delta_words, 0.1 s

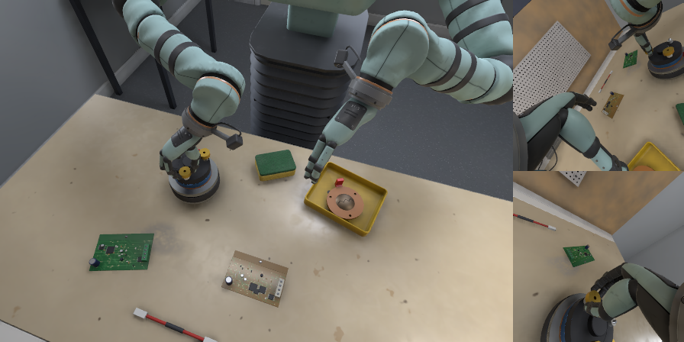R -144 491 338, 0 100 0, -93 0 -36, 18, tips 13 24 104, 18 54 106, 3 54 105. L 134 400 309, -1 100 -1, 63 1 77, 81, tips 13 16 100, 18 -95 101, 3 -95 102. Base. Camera 1353, 1 82 57, 100 -2 0

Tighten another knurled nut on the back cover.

R left 1 ccw 7 open 1t500499500i499501500m500501500 L right 0 tipaway 0 close 1t500500500i500499499m500500500 B500500500
